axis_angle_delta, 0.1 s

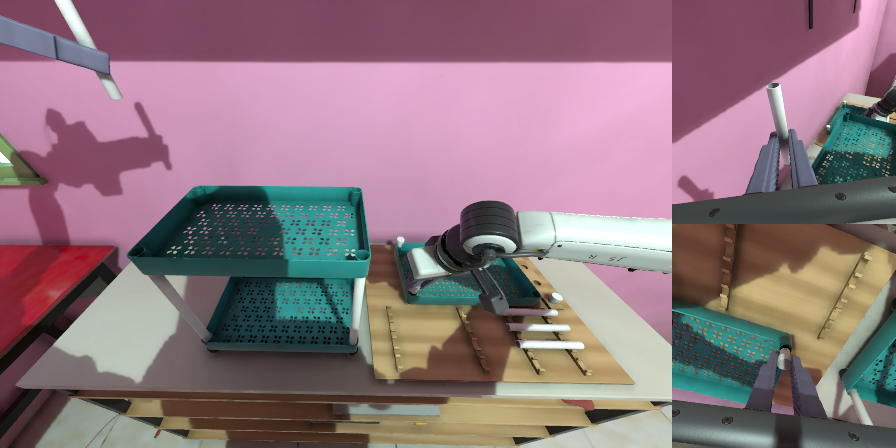R 468 -185 81, 34 6 -94, -16 99 0, 20. L 522 317 496, 57 -71 -42, -78 -63 0, 13. Base. Head 0 40. Camera 155 0 518, 77 0 -64, 0 -100 0

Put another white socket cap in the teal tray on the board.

right position: 0.0 -0.1 -0.5; gripper: 0.0
left gripper: 0.0
base: 0.0 0.0 0.0
